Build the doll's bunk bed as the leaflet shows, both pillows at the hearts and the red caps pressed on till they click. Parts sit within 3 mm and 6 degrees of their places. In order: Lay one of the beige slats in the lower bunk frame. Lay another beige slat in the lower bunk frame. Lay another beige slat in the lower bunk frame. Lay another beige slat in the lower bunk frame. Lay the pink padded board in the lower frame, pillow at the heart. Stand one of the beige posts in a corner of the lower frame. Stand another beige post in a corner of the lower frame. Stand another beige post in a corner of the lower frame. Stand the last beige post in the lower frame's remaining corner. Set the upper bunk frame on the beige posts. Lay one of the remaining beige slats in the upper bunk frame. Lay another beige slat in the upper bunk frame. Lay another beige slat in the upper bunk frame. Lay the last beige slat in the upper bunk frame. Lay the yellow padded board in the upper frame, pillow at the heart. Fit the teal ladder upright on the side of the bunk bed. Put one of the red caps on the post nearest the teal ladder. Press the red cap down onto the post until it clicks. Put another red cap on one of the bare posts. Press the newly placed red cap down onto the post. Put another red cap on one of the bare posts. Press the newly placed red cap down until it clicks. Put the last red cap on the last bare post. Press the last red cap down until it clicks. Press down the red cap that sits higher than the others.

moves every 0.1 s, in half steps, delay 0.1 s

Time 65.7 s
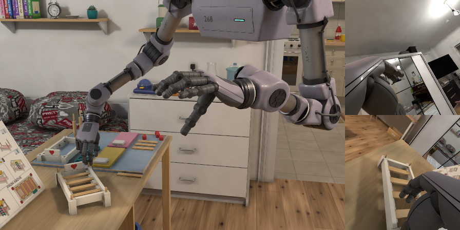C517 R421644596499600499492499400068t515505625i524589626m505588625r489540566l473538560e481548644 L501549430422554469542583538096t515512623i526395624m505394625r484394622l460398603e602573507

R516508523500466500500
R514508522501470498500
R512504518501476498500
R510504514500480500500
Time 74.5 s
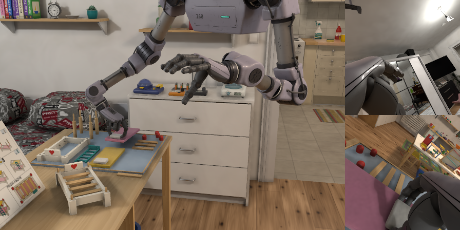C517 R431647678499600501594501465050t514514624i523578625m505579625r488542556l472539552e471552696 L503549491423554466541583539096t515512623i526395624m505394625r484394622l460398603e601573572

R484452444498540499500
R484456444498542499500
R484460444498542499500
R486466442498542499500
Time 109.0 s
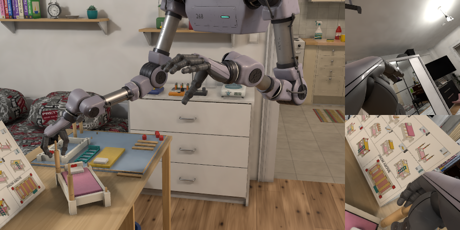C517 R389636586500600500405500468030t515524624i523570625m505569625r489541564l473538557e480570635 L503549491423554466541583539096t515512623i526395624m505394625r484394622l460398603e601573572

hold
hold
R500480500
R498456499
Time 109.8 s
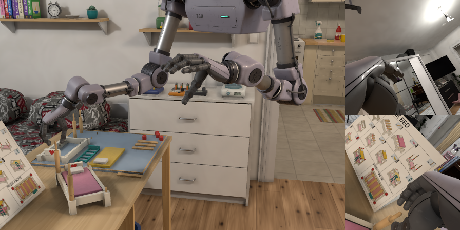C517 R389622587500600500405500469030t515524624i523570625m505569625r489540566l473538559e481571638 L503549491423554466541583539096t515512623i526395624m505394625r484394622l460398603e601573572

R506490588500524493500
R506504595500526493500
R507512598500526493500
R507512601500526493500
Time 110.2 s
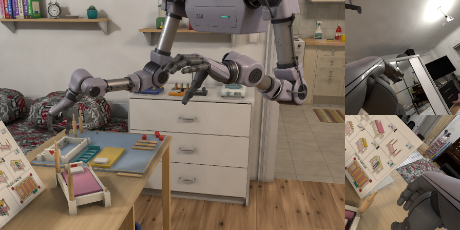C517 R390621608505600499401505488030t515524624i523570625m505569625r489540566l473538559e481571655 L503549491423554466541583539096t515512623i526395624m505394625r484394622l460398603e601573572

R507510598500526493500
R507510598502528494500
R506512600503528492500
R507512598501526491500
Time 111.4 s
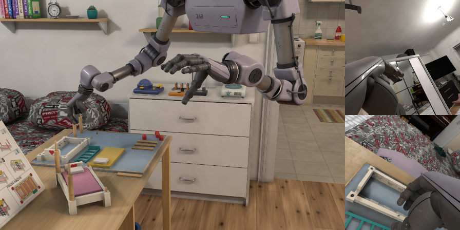C517 R393626660517598495408517536030t515524624i523570625m505569625r489540566l473538559e478557695 L503549491423554466541583539096t515512623i526395624m505394625r484394622l460398603e601573572

hold
hold
B500500501
B493496508
B482489522
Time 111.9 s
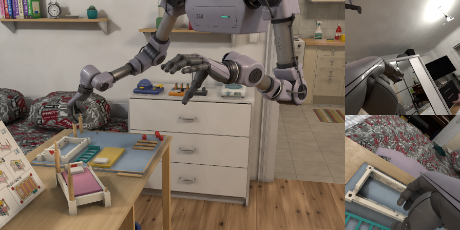C517 R393626660517598495408517536030t515524624i523570625m505569625r489540566l473538559e477556696 L503549491423554466540583539096t515512623i526395624m505394625r484394622l460398603e602573573

B468481538
B457474551
B451469559
B448467564
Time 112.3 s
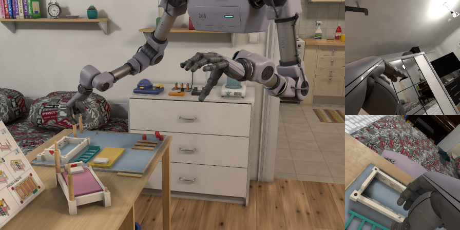C517 R393626658517598497405517528030t515524624i523570625m505569625r489540566l473538559e474556701 L518549500427554459537583543096t515512623i526395624m505394625r484394622l460398603e609573589

B451468561
B456472554
B464477543
B476485529
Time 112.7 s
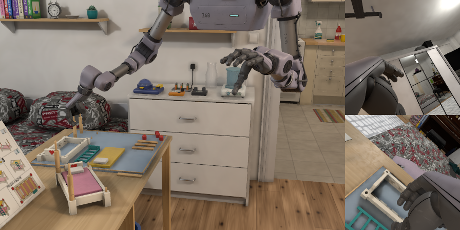C517 R394626654517598500402517509030t515524624i523570625m505569625r489540566l473538559e464556711 L546549522436554446528583549096t515512623i526395624m505394625r484394622l460398603e618573630

B490494513
hold
hold
hold
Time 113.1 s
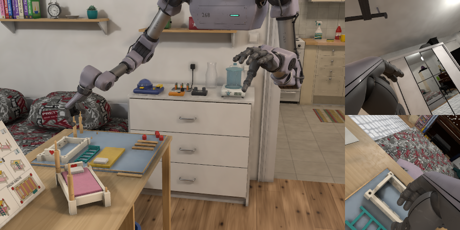C517 R394626652517598500402517505030t515524624i523570625m505569625r489540566l473538559e462556712 L551549526438554443526583550096t515512623i526395624m505394625r484394622l460398603e619573634

hold
hold
R492494526501508503500
R481486557502516504500
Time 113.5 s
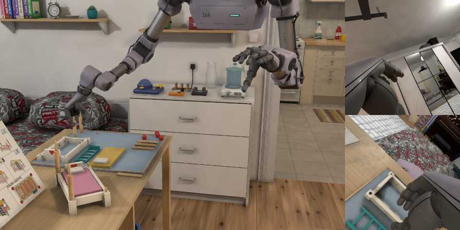C517 R394626652517598500402517506030t515524624i523570625m505569625r489540566l473538559e462555714 L551549526438554443526583550096t515512623i526395624m505394625r484394622l460398603e619573634

R472480585503524507500
R469478597503530507500
R468478606502532508500
R466478609502532508500
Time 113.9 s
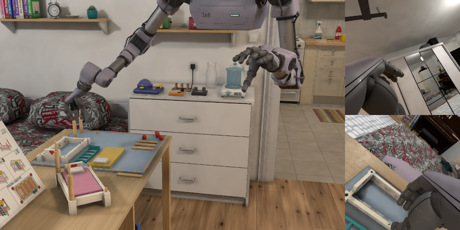C517 R389623667513599499403513521030t515524624i523570625m505569625r489540566l473538559e457545723 L551549526438554443526583550096t515512623i526395624m505394625r484394622l460398603e619573634

R464482608504532508500
R464488608504534508500
R463494610503534509500
R464502608502532508500
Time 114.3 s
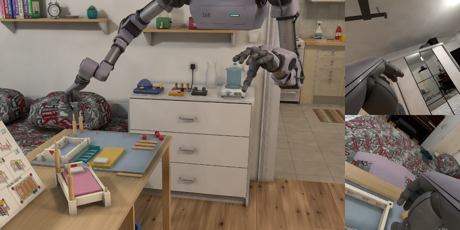C517 R380619692506600499411506546030t515524624i523570625m505569625r489540566l473538559e446522732 L551549526438554444526583550096t515512623i526395624m505394625r484394622l460398603e619573634

R465520599503530507500
R472538582503526507500
R482550563504520505500
R489546541502512504500
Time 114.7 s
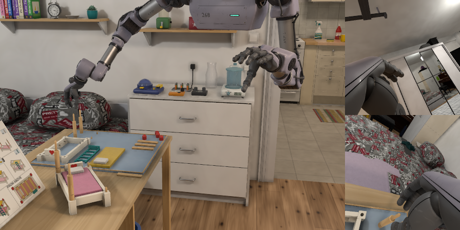C517 R373624712501600499422501563030t515524624i523570625m505569625r489540566l473538559e450530731 L551549526438554443526583550096t515512623i526395624m505394625r484394622l460398603e619573634

R493530517
hold
R501502498502500501500
hold
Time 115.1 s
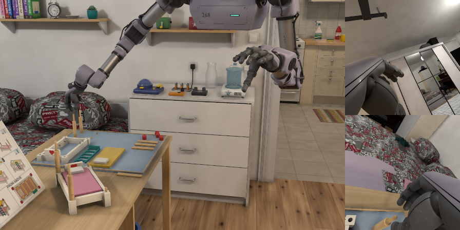C517 R371629715500600500425500566030t515524624i523570625m505569625r489540566l473538559e453535729 L551549526438554443526583550096t515512623i526395624m505394625r484394622l460398603e619573634

hold
R499524502
R499548502
R503564499
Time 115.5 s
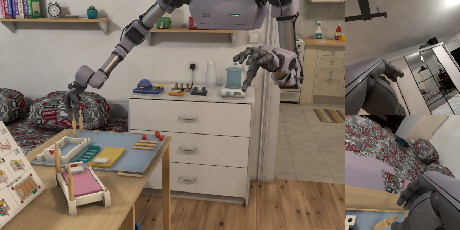C517 R371632716500600500425500566030t515524624i523570625m505569625r489540566l473538559e455541725 L551549526438554443526583550096t515512623i526395624m505394625r484394622l460398603e618573634

R501564498
R500556500
R501546498
R501526498
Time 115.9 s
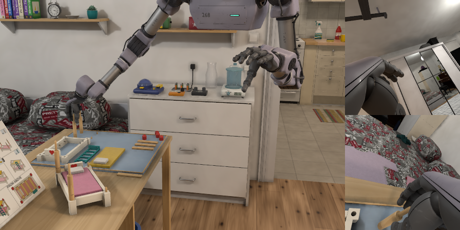C517 R371643715500600500425500566030t515524624i523570625m505569625r489540566l473538559e457550716 L551549526438554443526583550096t515512623i526395624m505394625r484394622l460398603e618573634

hold
hold
R499500502
hold
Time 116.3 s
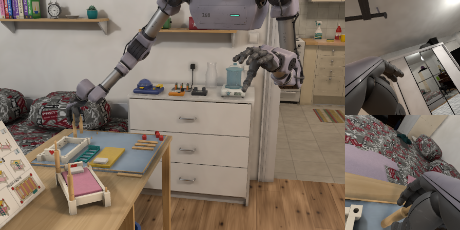C517 R372647715500600500425500566030t515524624i523570625m505569625r489540566l473538559e458553712 L551549526438554443526583550096t515512623i526395624m505394625r484394622l460398603e619573634

hold
Rt500502500i500498500m500498500
Rt500505500i500495500m500495500
Rm500495500
Rt500505500i500495500m500495500
Rt500504500i500495500m500495500
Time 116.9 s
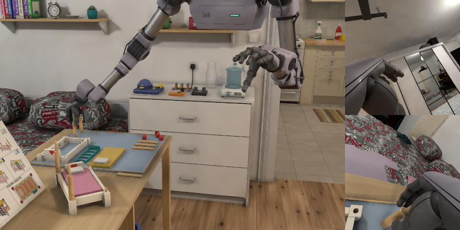C517 R371647715500600500425500566023t515528624i522566625m505565625r489540566l473538559e458553712 L551549526438554443526583550096t515512623i526395624m505394625r484394622l460398603e619573634

Rt500504500i500495500m500495500
Rt500504500i500495500m500494500
Rt500504500i500495500m500494500
Rt500499500i499494500m500499500
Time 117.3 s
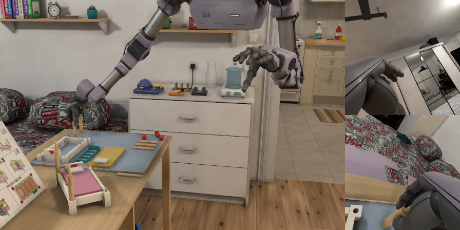C517 R371647715500600500425500566014t515532625i522560626m505560626r489540566l473538559e458553712 L551549526438554443526583550096t515512623i526395624m505394625r484394622l460398603e619573634

Rt501507498i500497499m500497498r500500499
Rt501514496i500496498m500495497r500500497l500500498
Rt502518494i500496497m500494496
Rt501513496m500495498r500500497l500500497
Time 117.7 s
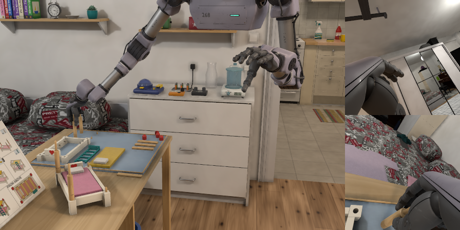C517 R372647715500600500425500566011t515533624i521559625m505559625r489540564l473538558e458553712 L551549526438554443526583550096t515512623i526395624m505394625r484394622l460398603e619573634

Rt501512496i499493498m500493497r500500497
Rm500492497l500500498
Rr500500497l500500498
Rt501513496r500501497l500500498
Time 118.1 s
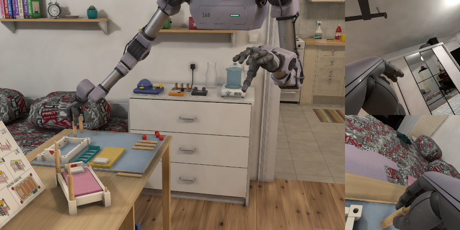C517 R371647715500600500425500566010t515534624i521559625m505559625r489540561l473538556e458553712 L551549526438554443526583550096t515512623i526395624m505394625r484394622l460398603e619573634

R500496500t501514496l500501498
R500484500r500501497l500501498
R501468496m500492497r500501498l500501498
R509458475500492500500t501515495i499492497r500501498l500501498
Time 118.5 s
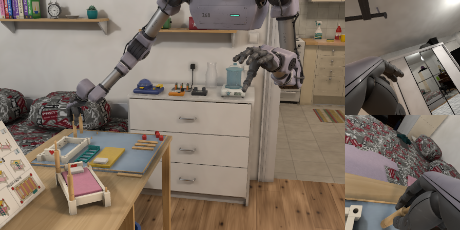C517 R372646715500600500425500566010t515534624i521559625m505559625r488541558l473539553e458552714 L551549526438554443526583550096t515512623i526395624m505394625r484394622l460398603e619573634

R523456448498482499500t501516495m500491496r500501499
R533458421498472499500t501517494i499491497r500501499l500501499
R539462406500466500500
R543464396500464500500
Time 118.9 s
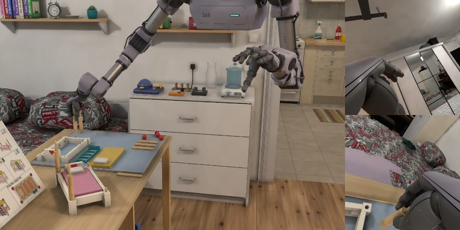C517 R375637706500600500418500557010t515534624i521558625m505558626r488542556l472540551e458545724 L551549526438554443526583550096t515512623i526395624m505394625r484394622l460398603e619573634

R543466396498462499500
R541470395498462499500
R542472393499462497500
R542478393498464499500
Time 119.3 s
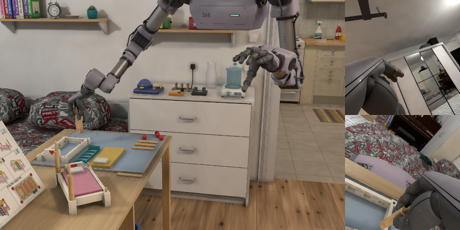C517 R385629682499600500405499531010t515534624i521558625m505558626r488543556l472540551e462544728 L551549526438554443526583550096t515512623i526395624m505394625r484394622l460398603e619573634

R542482393500462500500
R545488393500462500500
R543492392498462499500
R543496392498460499500
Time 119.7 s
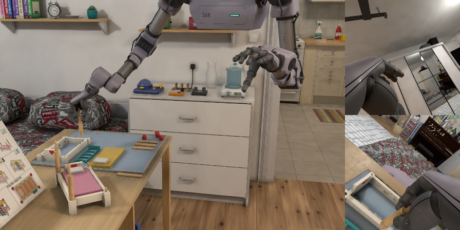C517 R394626663500600501400500508010t515534624i521558625m505558626r488543556l472540551e466551723 L551549526438554443526583550096t515512623i526395624m505394625r484394622l460398603e618573634

R543498392498460499500
R545500393500462500500
R542500393500464500500
R541502395500464500500
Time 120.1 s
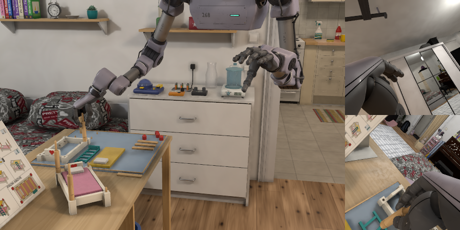C517 R404625639500600500403500477010t515534624i521558625m505558626r488543556l472540551e477565708 L551549526438554443526583550096t515512623i526395624m505394625r484394622l460398603e618573634

R540502400498464499500
R542504401498464499500
R541504402500464500500
R539504401500464500500
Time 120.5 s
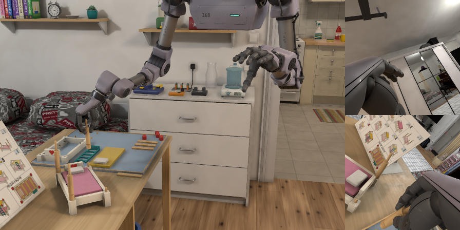C517 R413626618500600500412500453010t515534624i521558625m505558626r488543556l472540551e485572692 L551549526438554443526583550096t515512623i526395624m505394625r484394622l460398603e618573634

R540504400498464499500
R539504401498466499500
R540504404500466500500
R540504404500466500500
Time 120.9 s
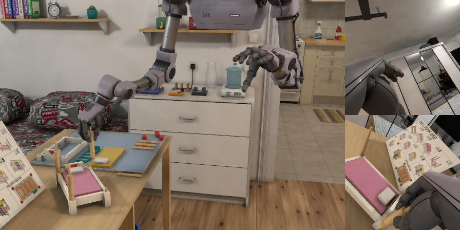C517 R420627600500600500425500434010t515534624i521558625m505558626r488543556l472540551e489574679 L551549526438554443526583550096t515512623i526395624m505394625r484394622l460398603e618573634

R539504401500464500500
R538502403497464501500
R538502403497466501500
R541504402500466500500
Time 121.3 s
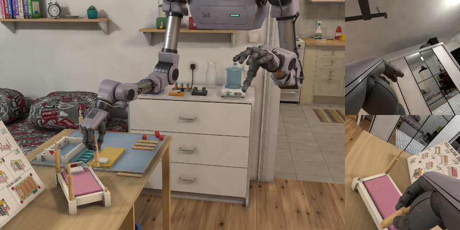C517 R430628577500600500446500416010t515534624i521558625m505558626r488543556l472540551e493572659 L551549526438554443526583550096t515512623i526395624m505394625r484394622l460398603e618573634

R540504404500466500500
R538504403498466499500
R535502411498468499500
R531502425500472500500
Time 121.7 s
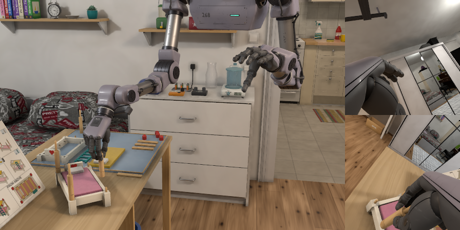C517 R437628560500600500465500406010t515534624i521558625m505558626r488543556l472540551e492569646 L551549526438554443526583550096t515512623i526395624m505394625r484394622l460398603e618573634

R523500443500480500500
R514502468500488500500
R505500489
hold
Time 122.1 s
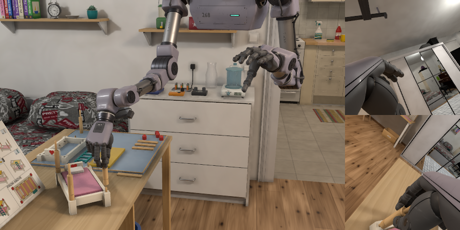C517 R443629547500600500481500402010t515534624i521558625m505558626r488543556l472540551e491563635 L551549526438554443526583550096t515512623i526395624m505394625r484394622l460398603e619573634

hold
hold
hold
R497500501
hold
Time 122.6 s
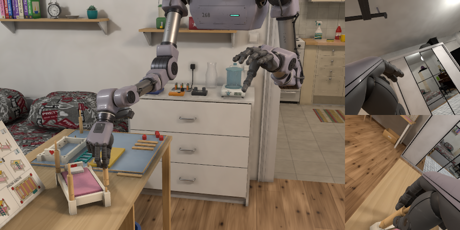C517 R443629547500600500480500402010t515534624i521558625m505558626r488543556l472540551e491563635 L551549526438554443526583550096t515512623i526395624m505394625r484394622l460398603e619573634

hold
hold
R500508500497500501500
R502516501496500502500
R502522501496500502500
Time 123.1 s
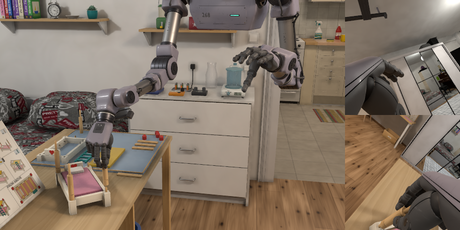C517 R442629547500600499480499402010t515534624i521558625m505558626r488543556l472540551e490563635 L551549526438554443526583550096t515512623i526395624m505394625r484394622l460398603e619573634

R503520499
R498522499
R500522500
R500516500
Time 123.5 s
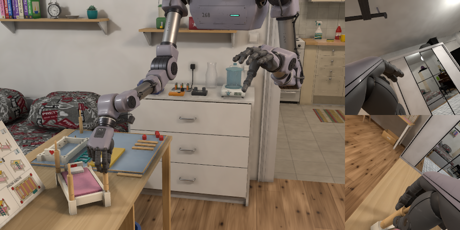C517 R442634547499600498480498402010t515534624i521558625m505558626r488543556l472540551e490563635 L551549526438554443526583550096t515512623i526395624m505394625r484394622l460398603e619573634

hold
hold
hold
hold
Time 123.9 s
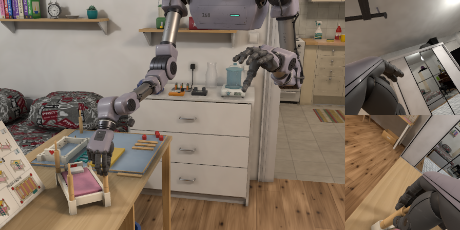C517 R442636547499600498480497402010t515534624i521558625m505558626r488543556l472540551e490563635 L551549526438554443526583550096t515512623i526395624m505394625r484394622l460398603e619573634

Rt500512496i500493497m500493497
Rt500504499i500498499m500498499
Rt500499500i500501500m500501500
hold
Ri500501500m500501500
Rt500499500i500501500m500501500
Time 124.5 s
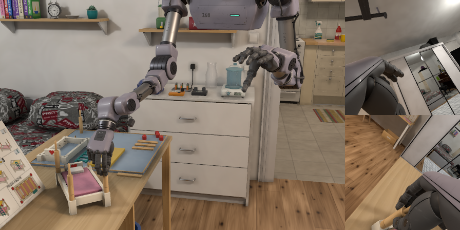C517 R442636547499600498480498402014t515532624i522560625m505560626r488543556l472540551e490563635 L551549526438554443526583550096t515512623i526395624m505394625r484394622l460398603e619573634

Rt500497500i500503500m500503500
Rt500493500i501508500m500508500r500499503l500499502
Rt500492500i501509500m500509500r500499505l501498505
Rt500495500r500499506l501498506
Rm500502500r500499506l500499505
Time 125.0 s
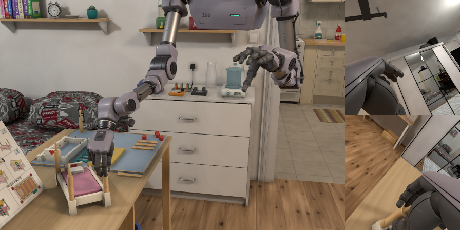C517 R442636547499600498480498402028t515525624i522568625m505568626r488542559l473538554e490563635 L551549526438554443526583550096t515512623i526395624m505394625r484394622l460398603e619573634

Rr500499505l500500504
Rr500499504l500500502
hold
hold
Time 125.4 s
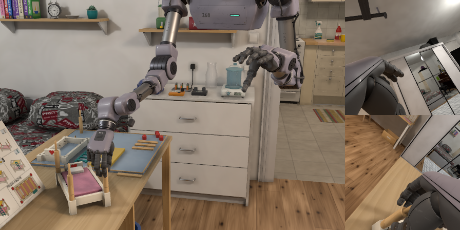C517 R442636547499600498480498402031t515524624i523570625m505569626r489540566l473538559e490563635 L551549526438554443526583550096t515512623i526395624m505394625r484394622l460398603e619573634

R500478500
R500454500
R500432500
R498424506500502500500
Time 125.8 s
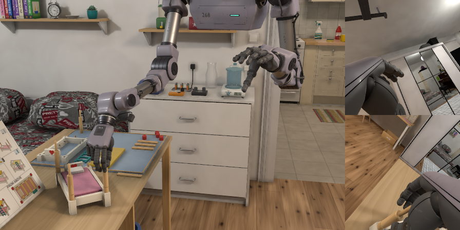C517 R442630547499600498480497402031t515524624i523570625m505569626r489540566l473538559e491564636 L551549526438554443526583550096t515512623i526395624m505394625r484394622l460398603e619573634

R488438528500512500500
R480462556501524498500
R472490578501532498500
R471502584501536498500
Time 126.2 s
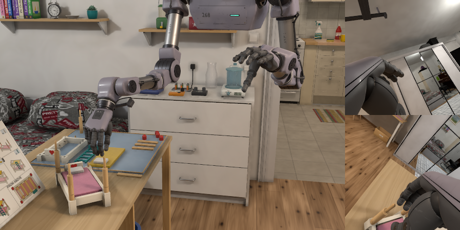C517 R439619557499600498466497406031t515524624i523570625m505569626r489540566l473538559e494569646 L551549526438554443526583550096t515512623i526395624m505394625r484394622l460398603e619573634

R469506583500536500500
R469506583500536500500
R469508583500536500500
R470508585500536500500
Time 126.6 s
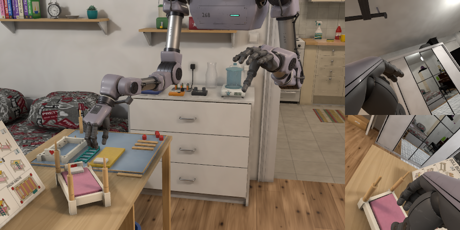C517 R432620574499600498443497418031t515524624i523570625m505569626r489540566l473538559e496573659 L551549526438554443526583550096t515512623i526395624m505394625r484394622l460398603e619573634

R469506583500534500500
R469506583501534498500
R468506584501536498500
R469506583500536500500
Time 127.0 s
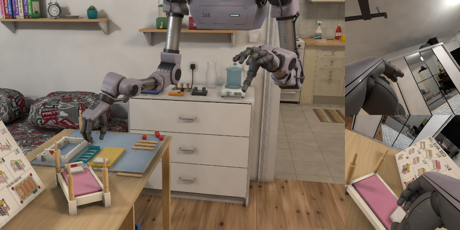C517 R426621591499600498424498435031t515524624i523570625m505569626r489540566l473538559e494574673 L551549526438554443526583550096t515512623i526395624m505394625r484394622l460398603e619573634

R471506584502536501500
R471506584502536501500
R470506581500536500500
R470506581500534500500
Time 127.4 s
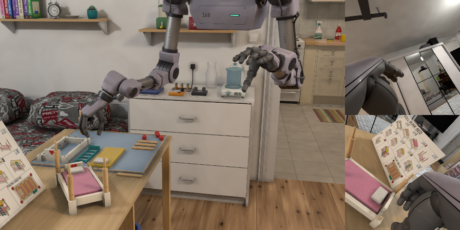C517 R419622608498600498410498456031t515524624i523570625m505569626r489540566l473538559e491574685 L551549526438554443526583550096t515512623i526395624m505394625r484394622l460398603e619573634

R468506584501536498500
R468506584501536498500
R469506583500536500500
R471506584502534501500
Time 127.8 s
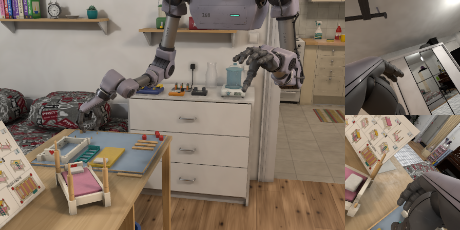C517 R412623626499600498402499481031t515524624i523570625m505569626r489540566l473538559e486571698 L551549526438554443526583550096t515512623i526395624m505394625r484394622l460398603e619573634

R471506584502536501500
R469506583501536498500
R468506584501536498500
R469504583500536500500
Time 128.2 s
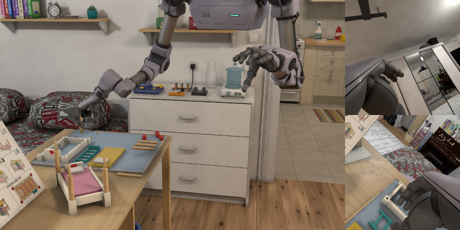C517 R407624641499600499400499503031t515524624i523570625m505569626r489540566l473538559e481567706 L551549526438554443526583550096t515512623i526395624m505394625r484394622l460398603e619573634

R471506584502536501500
R472506582501534498500
R471504579501534498500
R471504577500532500500
